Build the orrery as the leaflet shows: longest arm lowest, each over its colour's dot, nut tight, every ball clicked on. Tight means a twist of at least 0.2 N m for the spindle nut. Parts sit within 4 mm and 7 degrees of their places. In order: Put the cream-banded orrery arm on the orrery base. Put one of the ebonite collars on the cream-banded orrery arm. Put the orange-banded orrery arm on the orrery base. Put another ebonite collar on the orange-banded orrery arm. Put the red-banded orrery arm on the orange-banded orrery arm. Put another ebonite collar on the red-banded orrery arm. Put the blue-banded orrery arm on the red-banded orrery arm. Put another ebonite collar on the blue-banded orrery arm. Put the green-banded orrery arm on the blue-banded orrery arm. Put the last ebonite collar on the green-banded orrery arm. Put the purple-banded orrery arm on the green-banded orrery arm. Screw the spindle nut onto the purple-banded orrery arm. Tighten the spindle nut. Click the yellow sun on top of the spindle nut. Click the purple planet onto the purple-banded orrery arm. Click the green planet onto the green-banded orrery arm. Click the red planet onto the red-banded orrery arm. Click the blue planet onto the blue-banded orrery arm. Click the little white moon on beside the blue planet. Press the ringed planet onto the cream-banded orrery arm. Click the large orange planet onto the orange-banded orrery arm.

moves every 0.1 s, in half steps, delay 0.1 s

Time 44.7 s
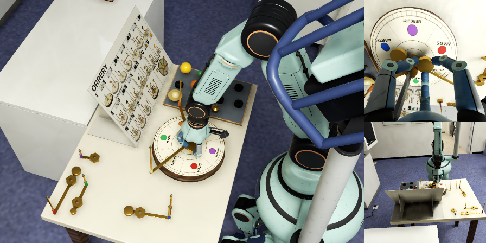C554 R519791438499600504430502428031t500477646i520511645m478512646e551648423

Rt500497499i503502500m498502499
hold
Rt500498500m499501500
Rt500498501i502501501m498501501
Rt500497501i502501501
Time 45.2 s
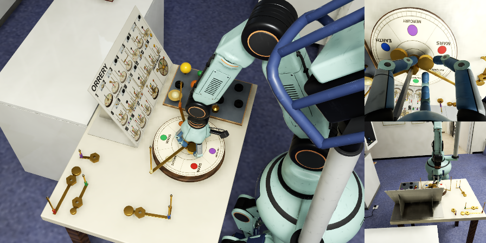C554 R519791438499600504430502428039t500473645i524514645m476514645e551648423

Ri502501501m498501501
Rt500498501
hold
Ri501501500
R500496500
R500478500
R500458500
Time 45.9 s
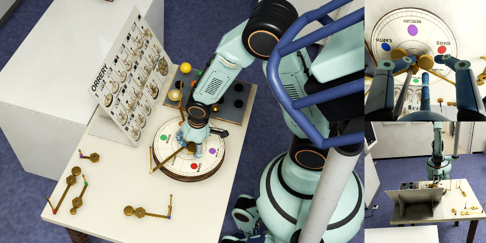C554 R519790438499600504430502428044t500470647i526515646m474515647e551647423

R500434500
R500418500t500501500m501499500
R500410500t500505499i495497499m505497499
R501412502t500501500i500500501m500499500
R507416507i500500501m499500500
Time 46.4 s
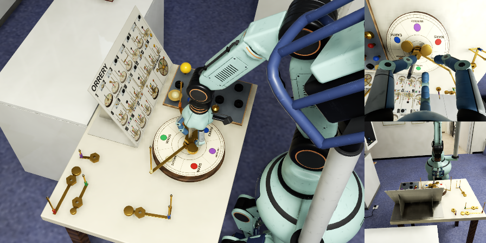C554 R519770438499600504430502428039t500473646i524514646m476514646e567639416

R517428520499502498500
R537474548497508500500
R553520570497512500500
R559544583499514498500
R562550583500514500500
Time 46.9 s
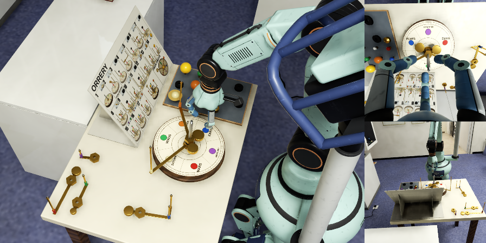C554 R528762450499600502426501433042t500471647i526515647m475514646e579636412

R563552581500514500500
R563552581502514499500
R563550581502514499500
R563550581502514499500
R563552581500514497500
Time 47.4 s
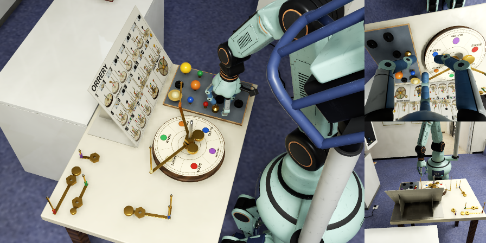C554 R545775472499600501418499443042t500471647i526515647m475514646e571640427

R561552582500514497500
R561552582502514499500
R561554579502512499500
R553564568502510499500
R542574551500508497500
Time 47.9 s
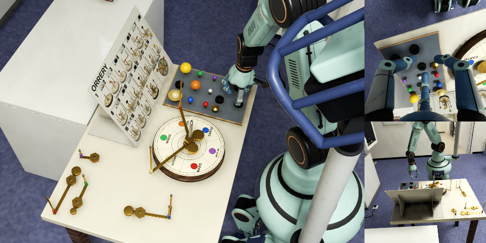C554 R561789493499600500412499453042t500471647i526515647m475514646e570649449

R524572530500506497500
R508556511
R501532502
hold
hold
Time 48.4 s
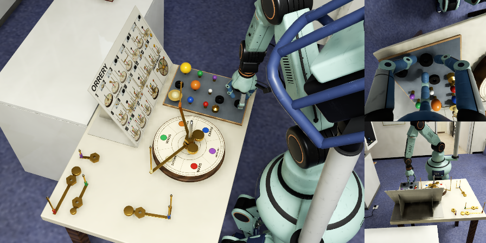C554 R565803499500600500410500456042t500471647i526515647m475514646e569660464

hold
R499508498
R498514497500500503500
R498516497
R500514500500500500500
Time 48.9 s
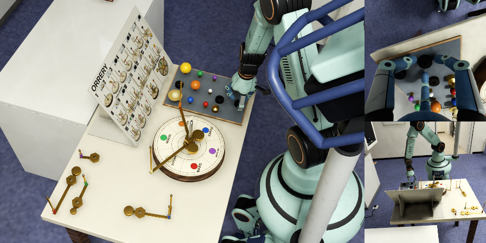C554 R565805498499600500410499456042t500471647i526515647m475514646e569661465

R498512501
R498512501
hold
Rt500506500i494497500m505498500
Rt500502500i498499500m501499500
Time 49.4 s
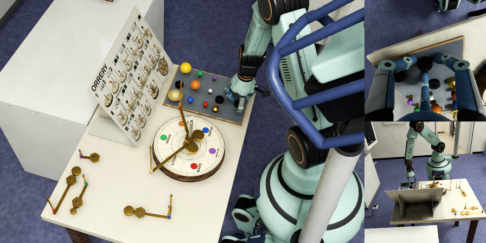C554 R565807498500600500410500456042t500471647i525515647m475514646e568663466

Rt500505498i493496498m506497498
R500504500t500508497i489493496m510494496
Rt500509497i488493495m511494496
hold
Ri492495497
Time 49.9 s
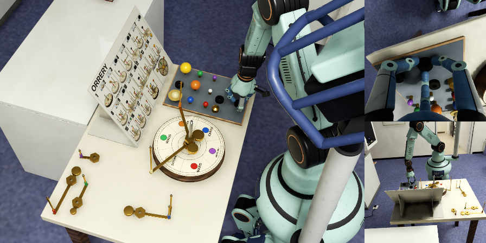C554 R565808498500600500410500456029t500477645i519511645m480511645e568664466

hold
hold
R500486500
R500466500
R498448497
R494436492500502500500
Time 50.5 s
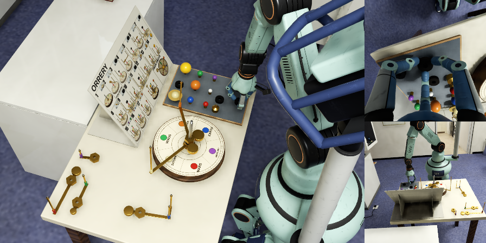C554 R565803498500600500410500456029t500477646i520511646m481511645e569661464

R488434487500504500500
R480436480500506500500
R466434466500510500500
R452432450498514501500
R441440439498518501500
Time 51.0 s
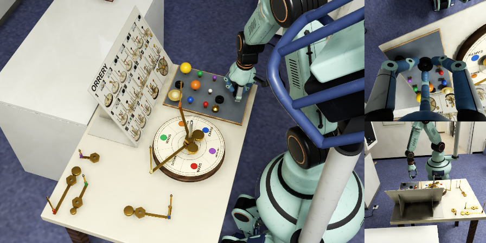C554 R559785492500600501407500462029t500477646i520511646m481511645e570649448

R435452433498520501500
R433458430497522500500
R432456428497522500500
R430456430498522501500
R430458430498522501500
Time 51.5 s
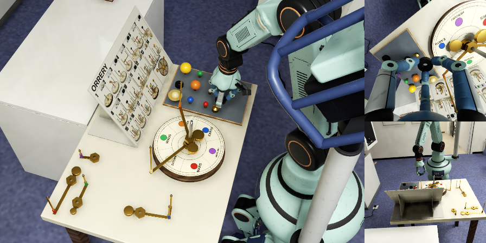C554 R541771473500600501402500481029t500477646i520511646m481511645e571641429

R430458427498520501500
R429460428498520501500
R430464430498522501500
R431472431498522501500
R447494447498516501500
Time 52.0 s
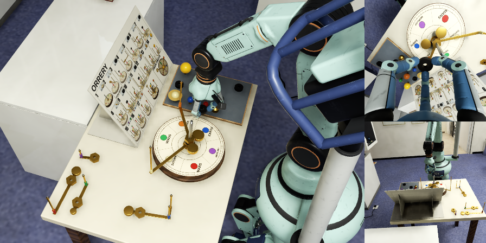C554 R523760454500600502400500501029t500477646i520511646m481511645e574637417

R468516469498508501500
R485518486497504502500
hold
hold
hold
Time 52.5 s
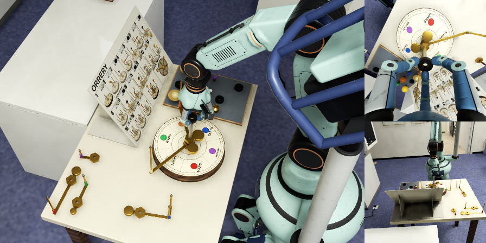C554 R517762448500600501400500507029t500477646i520511646m481511645e571638416

R498502501m507495497
R500506503
R501508502
R501508502499500498500
R500508500
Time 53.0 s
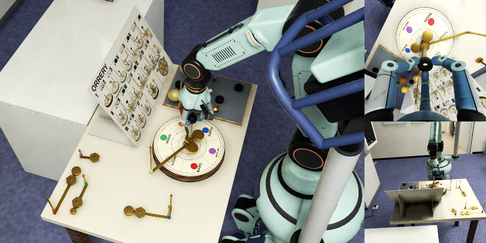C554 R517763448499600501400499507029t500477646i519511646m480511645e570638417

R500510500
R500510500
R500510500
R500510500
R500512500
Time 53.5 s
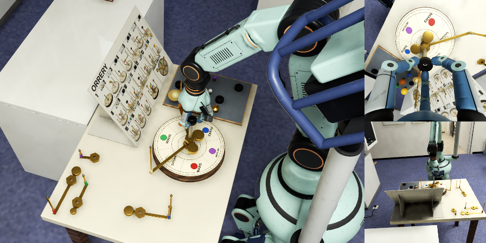C554 R517766448500600500400500507029t500477646i519511646m480511645e568639418

R500512500
R500512500
R500510500
R500510500
R500508500
